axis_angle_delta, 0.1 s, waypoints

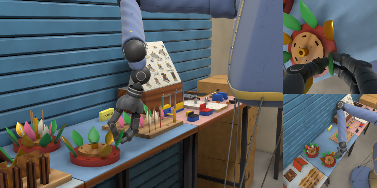R 591 -26 58, 32 7 -94, -82 -49 -31, 1, tips 0 -12 176, 15 11 178, -15 11 178. Base. Camera 273 1370 503, 16 -97 -19, -99 -16 -1

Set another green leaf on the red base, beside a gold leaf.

position: -0.1 -0.8 -0.7; rotation: 0.96 -0.29 0.00 6.8; gripper: 0.0; thumb: 0.0 1.2 -0.5; index: 0.0 -0.9 -0.4; middle: 0.0 -1.1 -0.5
base: 0.0 0.0 0.1
